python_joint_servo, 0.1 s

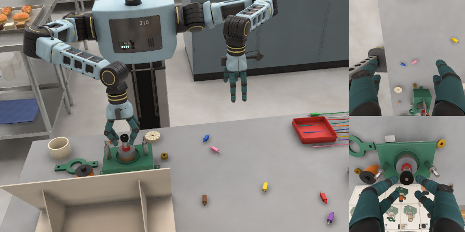R joints 105 21 -109 86 -85 73 155, 538 -59 161, 18 0 -98, 2 100 0, 33, tips 18 -24 131, 19 25 132, -19 24 131, -19 -24 131. L joints 135 74 -124 115 -76 94 38, 409 331 236, 0 0 -100, 100 0 0, 112, tips 19 66 131, 19 -66 131, -19 -66 131, -19 66 131. Torso joints 688. Base. Camera 1477 76 885, -82 3 -57, 8 99 -6
right.servo_j([1.829, 0.367, -1.898, 1.507, -1.478, 1.279, 2.704])
right.gripper.move(0.033)
right.move_thumb(0.018, -0.024, 0.131)
right.move_index(0.019, 0.025, 0.132)
right.move_middle(-0.019, 0.024, 0.131)
right.move_ring(-0.019, -0.024, 0.131)
left.servo_j([2.348, 1.300, -2.167, 2.012, -1.331, 1.632, 0.659])
left.gripper.move(0.112)
left.move_thumb(0.019, 0.066, 0.131)
left.move_index(0.019, -0.066, 0.131)
left.move_middle(-0.019, -0.066, 0.131)
left.move_ring(-0.019, 0.066, 0.131)
torso.move(0.688)
base.move(0.000, 0.000, 0.000)

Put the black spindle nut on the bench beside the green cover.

right.servo_j([1.832, 0.360, -1.903, 1.503, -1.476, 1.288, 2.761])
right.move_thumb(0.018, -0.025, 0.131)
right.move_middle(-0.019, 0.025, 0.131)
